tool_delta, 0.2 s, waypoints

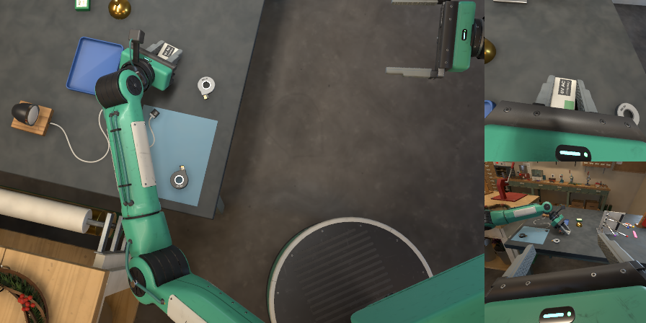R 268 784 362, -98 18 11, 7 -25 97, 110. L -170 1038 443, 35 65 67, 89 -1 -46, 37. Camera 1933, 0 98 17, 100 0 0

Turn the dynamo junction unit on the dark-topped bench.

R488509540504497502500 L504501497500499501464
